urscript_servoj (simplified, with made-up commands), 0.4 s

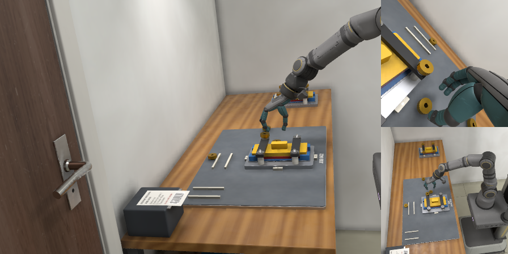R joints 6 6 -20 119 40 27 -56, 469 -131 831, 0 0 -100, 100 0 0, 38, tips 12 14 104, 20 65 105, 5 65 105. Torso joints 389. Base. Camera 285 1287 1338, 30 -90 -31, -95 -27 -14
servoj([0.1099, 0.1083, -0.3447, 2.0700, 0.6936, 0.4674, -0.9851])
rq_move(134)
set_thumb([0.012, 0.014, 0.104])
set_index([0.020, 0.065, 0.105])
set_middle([0.005, 0.065, 0.105])
set_torso([0.389])
set_base([0.000, 0.000, 0.0000])

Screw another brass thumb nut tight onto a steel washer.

servoj([0.1544, 0.1600, -0.3020, 2.1104, 0.8733, 0.4067, -1.1768])
set_base([0.000, 0.000, -0.0001])
